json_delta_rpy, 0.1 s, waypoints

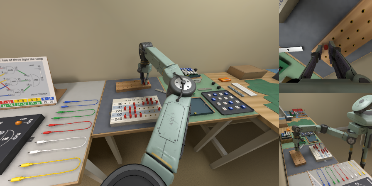R 852 -139 59, 0 0 -100, 66 75 0, 19. Base. Head -8 40. Camera 240 -12 461, 76 -11 -64, -14 -99 0

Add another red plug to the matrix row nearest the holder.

{"arm": {"position": {"x": 0.1, "y": 0.0, "z": -9.4}, "rotation": {"roll": -0.1, "pitch": 0.1, "yaw": -0.1}, "grip": 0.00}, "base": {"forward": 0.4, "left": -0.2, "turn_left": 0.0}, "head": {"pan": 0.0, "tilt": -0.2}}
